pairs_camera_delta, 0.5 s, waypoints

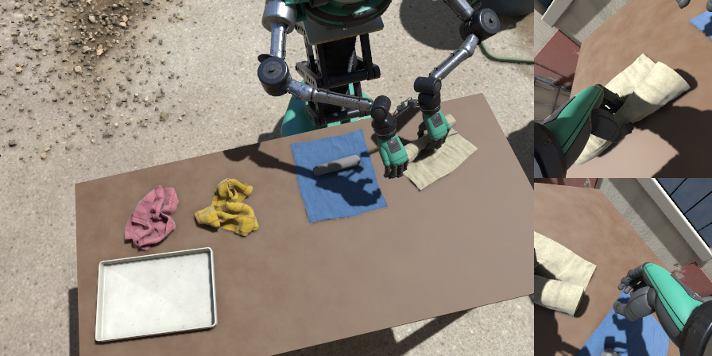R 395 -40 1367, 6 41 91, 45 80 -40, 24, tips 15 27 124, 21 66 125, 4 66 125, -13 67 122, -27 69 109. L 539 -124 1484, 3 36 93, -49 -81 33, 18, tips 18 -28 124, 21 -62 126, 4 -60 125, -12 -59 122, -28 -58 110. Base. Camera 2154, -7 -42 -91

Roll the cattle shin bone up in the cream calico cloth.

R: position x=+0 y=-1 z=+0 grip=+1 thumb thumb_x=+0 thumb_y=-1 thumb_z=+0 index index_x=+0 index_y=+1 index_z=+0 middle middle_x=+0 middle_y=+1 middle_z=+0 ring ring_x=+0 ring_y=+0 ring_z=+0 little little_x=-1 little_y=-1 little_z=+0 | L: position x=+5 y=+6 z=-3 rotation rx=+15.0 ry=-9.4 rz=+3.1 grip=-14 thumb thumb_x=-2 thumb_y=-9 thumb_z=-2 index index_x=-1 index_y=+6 index_z=-1 middle middle_x=+0 middle_y=+1 middle_z=+0 ring ring_x=+0 ring_y=+2 ring_z=-1 little little_x=+1 little_y=+0 little_z=+0 | base forward=+0 left=+0 turn_left=+0.0
